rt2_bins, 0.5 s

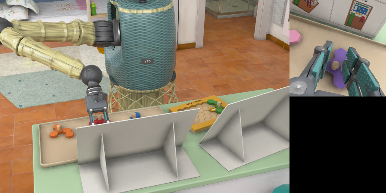R 740 -255 52, 66 10 -74, 15 -99 0, 31. Camera 1956 -236 853, -87 11 -47, 13 99 -2

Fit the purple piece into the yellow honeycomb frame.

0 128 128 131 128 128 128 222
